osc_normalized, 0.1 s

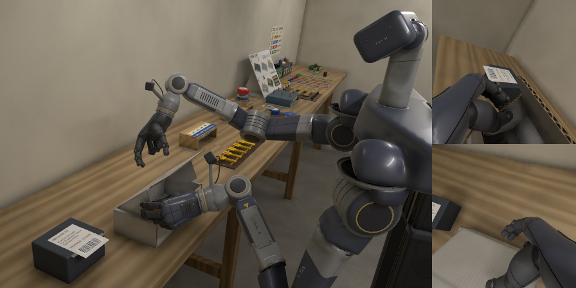R 621 -67 1027, -41 63 -66, 83 -4 -56, 80, tips 15 -1 124, 24 94 125, 7 94 125, -10 41 66, -21 40 59. L 561 107 971, 88 -24 -41, -28 -96 -5, 0, tips 16 -40 124, 24 -54 125, 7 -53 126, -10 -43 56, -22 -42 51. Base. Camera 237 868 1495, 19 -91 -38, -97 -24 9

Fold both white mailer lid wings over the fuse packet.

[0.000, 0.045, -0.070, 0.026, 0.067, 0.063, -0.66, 0.000, 0.000, 0.000, 0.000, 0.000, 0.000, 0.000, 0.000, 0.000, 0.000, 0.000, 0.000, 0.000, 0.000, 0.000, 0.000, 0.000, 0.000, 0.000, 0.000, 0.000, 1.00, 0.000, 0.000, 0.000, 0.000, 0.000, 0.000, 0.000, 0.000, 0.000, 0.000, 0.000, 0.000, 0.000, 0.000, 0.000, 0.000, 0.000, 0.000]
